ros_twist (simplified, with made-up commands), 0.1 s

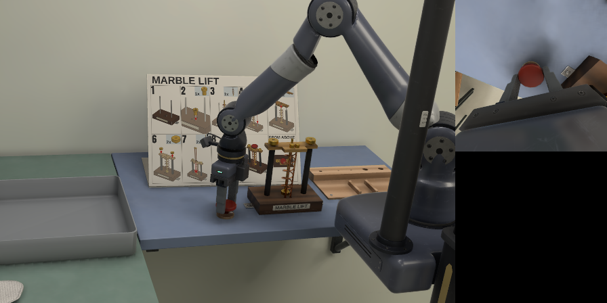R 309 389 32, -1 0 -100, 73 -69 0, 50. Base. Camera -1136 889 805, 87 -30 -38, -29 -95 9

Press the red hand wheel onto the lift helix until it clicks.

twist: {linear: {x: 0.002, y: -0.012, z: 0.156}, angular: {x: 0.00, y: 0.00, z: 0.00}}
gripper: {position: 0.040}
cmd_vel: {linear: {x: 0.000, y: 0.000}, angular: {z: 0.00}}
